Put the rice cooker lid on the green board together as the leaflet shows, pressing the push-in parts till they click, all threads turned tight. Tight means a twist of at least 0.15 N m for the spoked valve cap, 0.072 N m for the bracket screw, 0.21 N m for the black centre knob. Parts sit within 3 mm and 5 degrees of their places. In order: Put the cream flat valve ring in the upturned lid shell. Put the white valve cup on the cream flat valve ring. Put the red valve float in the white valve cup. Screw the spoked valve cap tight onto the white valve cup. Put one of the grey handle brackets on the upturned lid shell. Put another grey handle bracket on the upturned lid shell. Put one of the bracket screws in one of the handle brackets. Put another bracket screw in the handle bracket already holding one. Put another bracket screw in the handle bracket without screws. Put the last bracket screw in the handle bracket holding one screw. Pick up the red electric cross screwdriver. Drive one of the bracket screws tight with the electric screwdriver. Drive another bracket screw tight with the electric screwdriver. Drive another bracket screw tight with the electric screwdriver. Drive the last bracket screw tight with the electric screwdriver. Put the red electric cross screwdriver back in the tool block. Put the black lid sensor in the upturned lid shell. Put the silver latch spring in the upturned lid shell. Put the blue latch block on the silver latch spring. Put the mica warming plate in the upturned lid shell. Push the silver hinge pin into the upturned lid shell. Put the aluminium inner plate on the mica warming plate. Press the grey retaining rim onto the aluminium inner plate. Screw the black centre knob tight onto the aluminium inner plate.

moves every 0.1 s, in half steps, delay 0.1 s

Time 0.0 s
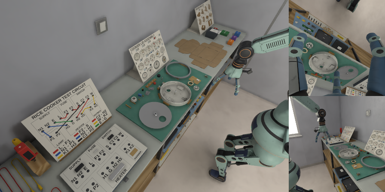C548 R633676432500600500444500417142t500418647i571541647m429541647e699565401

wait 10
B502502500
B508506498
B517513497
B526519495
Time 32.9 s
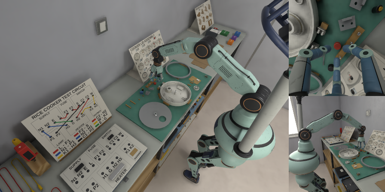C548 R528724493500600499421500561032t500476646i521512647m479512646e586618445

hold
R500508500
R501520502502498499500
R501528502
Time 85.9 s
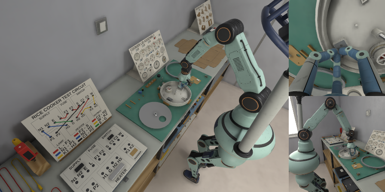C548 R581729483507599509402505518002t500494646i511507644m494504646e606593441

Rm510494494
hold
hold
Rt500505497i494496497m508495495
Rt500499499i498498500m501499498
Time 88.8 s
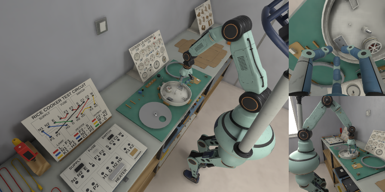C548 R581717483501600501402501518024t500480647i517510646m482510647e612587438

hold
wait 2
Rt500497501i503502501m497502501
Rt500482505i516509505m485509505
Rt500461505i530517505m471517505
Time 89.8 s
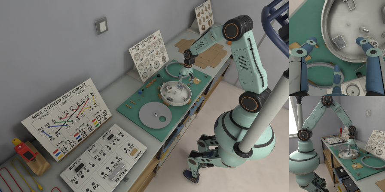C548 R581717483500600500402500518128t500428650i562536650m438536650e612587438

Rt500493498
Rt500497499
Rt500500499i500499500m500499500
R494500501t500513500i490494500m510494500
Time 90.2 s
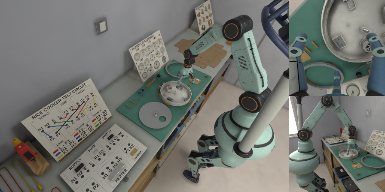C548 R581717483500600500402500518142t500418647i570541647m430541647e612587438

R482500500500498500500t500513500
R467500501500496500500t500511500i490495500m509495500
R456500502500494500500t500507499i491495499m509495499
R452500502500494500500t500505500i490494500m509495500
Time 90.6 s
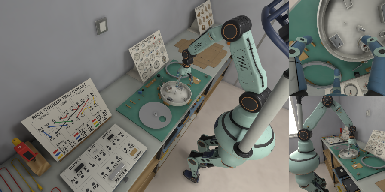C548 R575717483500600500401500515119t500433647i558534647m442534647e609589438

R452500502500494500500t500505500i490494500m509495500
R451500501500494500500t500506500i490494500m510494500
R449502502500494500500t500507500i490494500m510494500
R450502503500492500500t500508500i490494500m510494500
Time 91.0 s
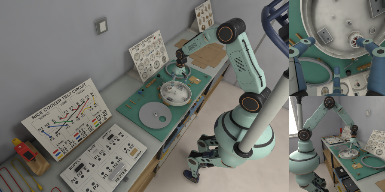C548 R565717483501600500401501511099t500439647i547527647m452528647e604592438

R452500502501494502500t500508500i490494496m510494497
R451500501501494502500t500508500i490494493m510494494
R452500502500494500500t500508500i489494488m510494490
R450500503498494501500t500509499i489494489m511494488
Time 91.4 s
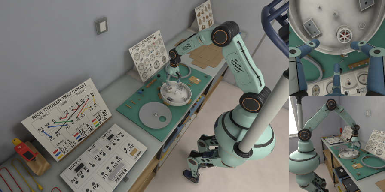C548 R553717484501600500400501506068t500450647i533519640m466519641e599597439

R450500503501494502500t500512494i490494493m510494492
R452502502501492502500t500512490i491495497m510495495
R451500501500492500500t500512488i490494499m509495499
R450500503500494500500t500511491i490494499m511494499
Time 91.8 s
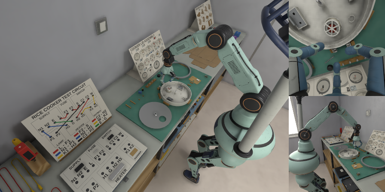C548 R543717484500600500400500501044t500463639i522513633m477513633e594602439

R452502502500494500500t500509495i495497500m504497500
R452502502500494500500t500507499i496498500m505497500
R451500501501494502500t500505500
R449500502501494502500t500505500
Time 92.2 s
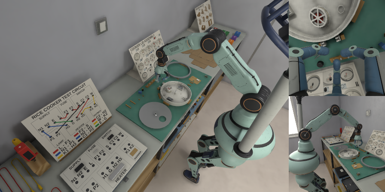C548 R531717485501600500400501496024t500475633i515509633m485509633e588608440

R450500503500494500500t500507500
R452502502498492501500t500506500
R451502501499492503500t500505500
R454508502501494502500t500501499i498498499m503499499
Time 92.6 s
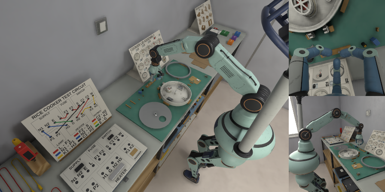C548 R521718485501600499400501491018t500481633i514508633m486508633e583616440

R459516503t500502498i495497497m505497497
R469524500500496500500t500502500i501500500m499500500
R480530501i502501501m498501501
R489530501
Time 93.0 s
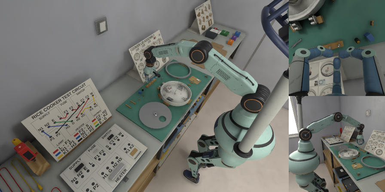C548 R513722485501600499401501487015t500484632i513507632m487507632e579626441

R496528500i501501501
R498518501
hold
hold
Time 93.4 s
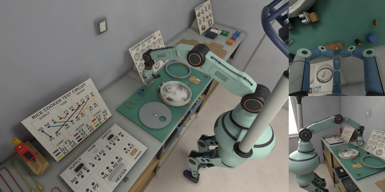C548 R512727486501600499401501487016t500484633i514508633m486508633e578629441

R500502500
R500510500501498502500
R500520500
R500526500
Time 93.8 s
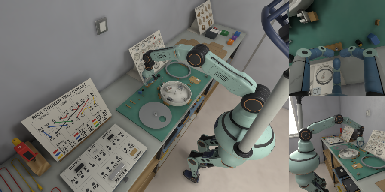C548 R512729486500600500401500487016t500484633i514508633m486508633e578629441

R500532500
R500530500
R501522502
R501510502
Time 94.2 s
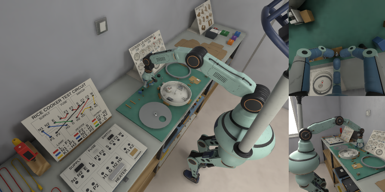C548 R512735486500600500401500487016t500484633i514508633m486508633e577633442

R500504500
hold
hold
Rt500505500i496497500m505497500
hold
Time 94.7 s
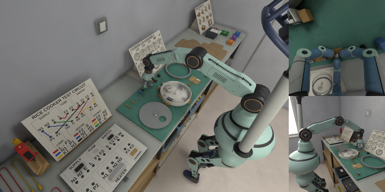C548 R512735486500600500401500487015t500485633i513508633m487508633e577633442

Rt500505500i495497500
Rt500505500i495498500m505497500
Rt500500499i499500499m501499499
Rt500500499i499499498m502499498
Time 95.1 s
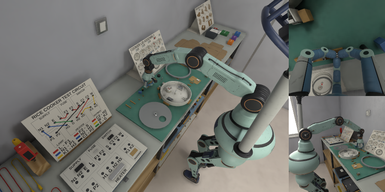C548 R512735486500600500401500487006t500490633i510506634m490505634e577633442

hold
hold
hold
R500488500
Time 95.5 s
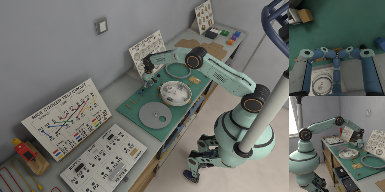C548 R512735486500600500401500487006t500489633i510505632m491505633e577633442

R500476500
R500466500
R502460499
R504458498500498500500
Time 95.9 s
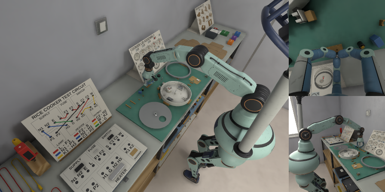C548 R512728486500600500401500487006t500489633i510505632m491505633e578629441

R504458495500496500500
R511462490500492500500
R520468483498484501500
R533480472498474501500
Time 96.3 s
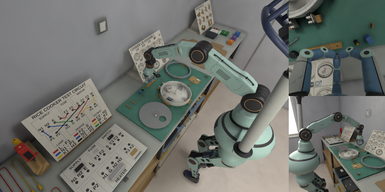C548 R516720483499600499403499477006t500489633i510505632m491505633e581620440

R546492463498466501500
R560498451496454502500
R572500443496446502500
R579500434497438504500
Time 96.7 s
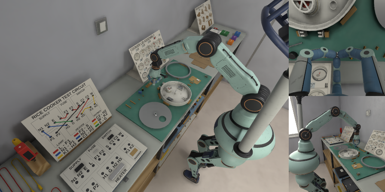C548 R528719473498600498414497448006t500489633i510505632m491505633e587605435

R585500429496434505500
R582500433496438505500
R573502440497444504500
R560508451499452503500
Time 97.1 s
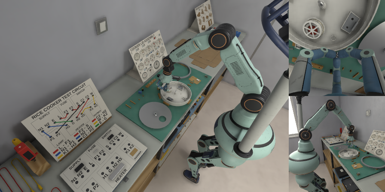C548 R547720457495600494451492413006t500489633i510505632m491505633e596592429

R545514461499464503500
R530532475499476503500
R516546487498486501500
R506544495
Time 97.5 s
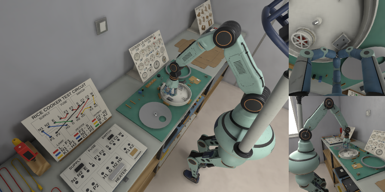C548 R552726453494600493466491406006t500489633i510505632m491505633e597592429

R504534498
R500516500
R500504500
hold
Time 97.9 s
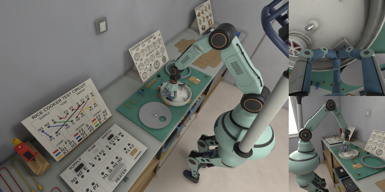C548 R553730452494600493466491406006t500489633i510505632m491505633e595594431

Rt500501499m501500500
hold
hold
hold
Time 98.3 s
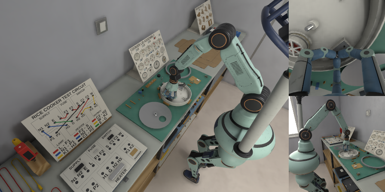C548 R553730452495600493466491406006t500489632i510505632m491505633e595594431

hold
R497502499
hold
hold
hold
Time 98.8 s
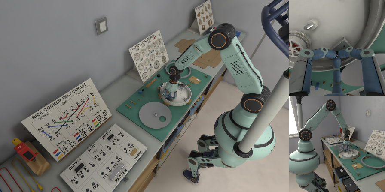C548 R552731452495600493466491406006t500489632i510505632m491505633e594594431

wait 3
R500504500
R500506500
R500506500
R500506500
hold
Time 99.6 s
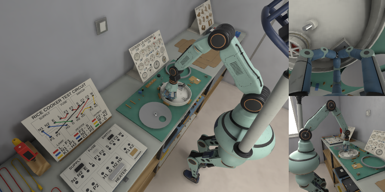C548 R553732452495600492466491406006t500489632i510505632m491505633e594595431

hold
hold
Ri499500500m501499499
Rt500500501i499500500m501500500
Rt500498500i502501500m498501500
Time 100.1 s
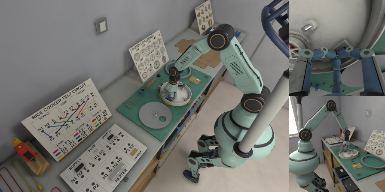C548 R553732452495600492466491406007t500489632i510506633m490505633e594595431

Rt500497500
Rm498501500
Rt500499500
hold
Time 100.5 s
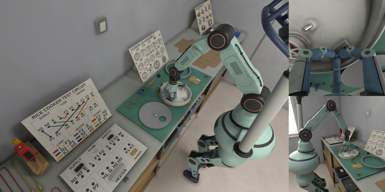C548 R553732452494600492466491406011t500486632i512506633m489506632e594595431

Rm498501500
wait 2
R500490500m498502501
R498474501
R496452502500498500500
R491438509500496500500t500498500i502501500m498501500
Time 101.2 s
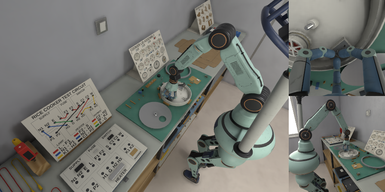C548 R552726452494600493467491406012t500486632i512506633m487508633e596592429

R472446533502488499500
R449466558504480498500t500498500
R431484576505474497500i501501500
R424496584505472497500
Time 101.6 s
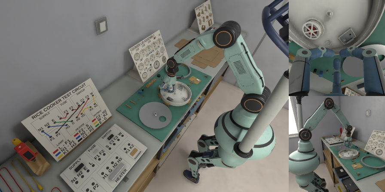C548 R544718461496600494477493403016t500484633i514507633m486508633e595594431

R423500587506470499500
R425500586506470499500
R428500582506472499500
R431506576506474499500
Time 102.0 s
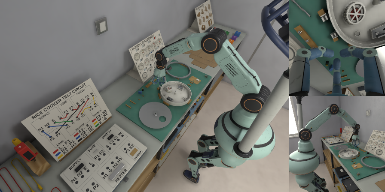C548 R525718482499600497502497400017t500484632i514508633m486508633e586611439

R447526559504480500500
R464542539504486500500
R482542518
R494530505501498502500
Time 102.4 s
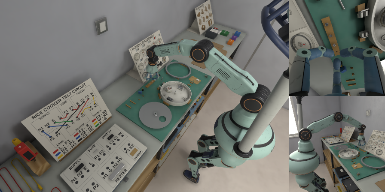C548 R517724491500600499513499401017t500484632i514508633m486508633e581627444

R498516501
hold
hold
R500500500
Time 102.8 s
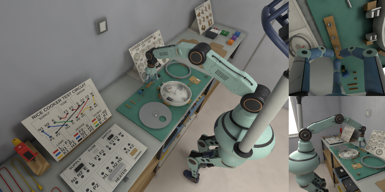C548 R517727492500600500513500401017t500484632i514508633m486508633e580628444

hold
R500510500
R500520500
R500528500
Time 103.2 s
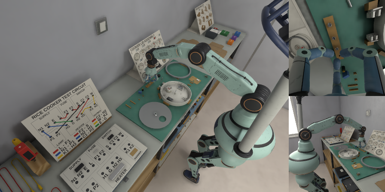C548 R517730492500600500513500401017t500484632i514508633m486508633e580629445

R501532502
R501528502
R500522500
R500512500
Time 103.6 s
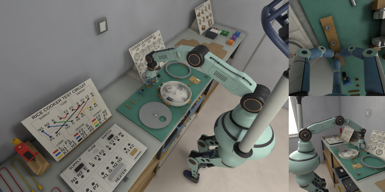C548 R517735492500600500513500401017t500484632i514508633m486508633e579633445

hold
R500500500
hold
Rt500505500i496498500m505497499
hold
Rt500505500i496498500m505497500
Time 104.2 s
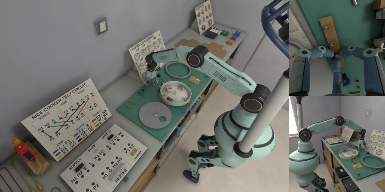C548 R517735492500600500513500401010t500488632i512507633m489507633e579633445

Rt500504500i495498500m504498500
Rt500504500i495498500m504498500
Rt500500499i499499498m501499498
Ri499499498
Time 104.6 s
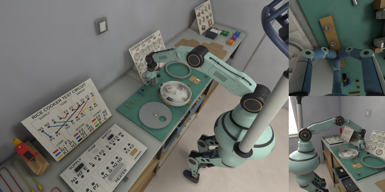C548 R517735492500600500513500401006t500490633i510506634m490506634e579633445

hold
Rm501500499
Ri499500499m501500500
hold
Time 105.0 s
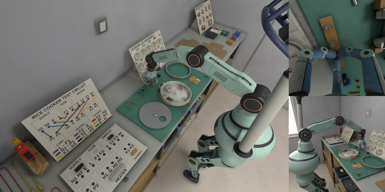C548 R517735492500600500513500401007t500489632i510506633m490505632e579633445

R500498500
R500488500
R500476500
R500466500
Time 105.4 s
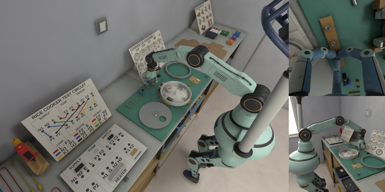C548 R517734492500600500513500401007t500489632i510506632m490506632e580631445

R499460498
R501458497499502498500
R506456495499504498500i500499500
R513462486500508500500
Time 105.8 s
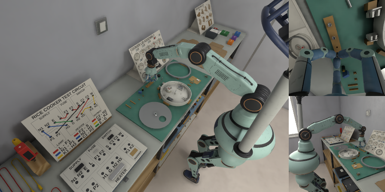C548 R518724491500600499512499401007t500489632i510506632m490506632e581625444

R520468478500516500500
R534482462498526501500
R548494448496536502500i499500499
R563498434496548502500
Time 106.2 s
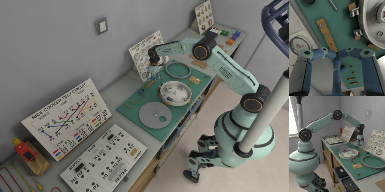C548 R523719485499600499497499400007t500489632i511505633m490506632e586612440

R571500425496554500500
R580500416494560501500
R581500413493562499500
R580500416493560499500
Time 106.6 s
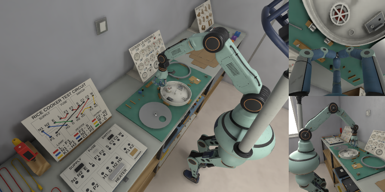C548 R540719468496600497455496411007t500489632i511506632m490506632e594595432

R571502425493554499500
R561506435495546498500
R549512447495538498500
R530532466495524498500m501499499
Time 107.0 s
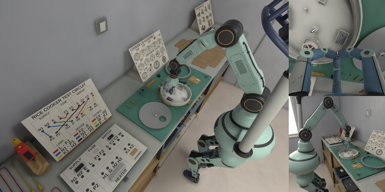C548 R556721451495600494422492437007t500489632i511506632m490506632e601587426

R516548483497512499500
R506546495
R502532499
R500516500
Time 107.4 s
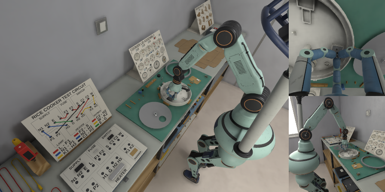C548 R558729449495600494419492442007t500489632i511506632m490505632e597591429

R502506499
hold
hold
Ri499499500
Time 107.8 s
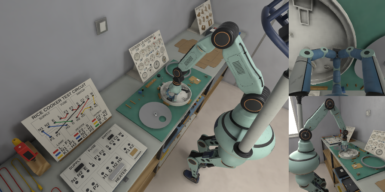C548 R558730449495600494419492442007t500489632i511506632m490505632e596592429

hold
hold
R498502501
R496504502
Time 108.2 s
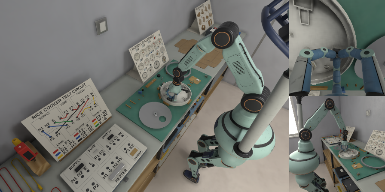C548 R558730449495600494419492442007t500489632i511506633m490505632e596592429

hold
hold
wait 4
R500502500
R499504498
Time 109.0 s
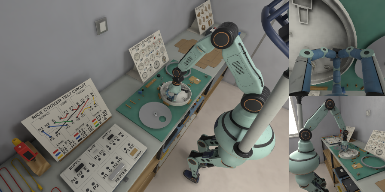C548 R558731449495600494419492442007t500489632i511506633m490505632e596592429

R499506498
R500506500i499499499
hold
hold
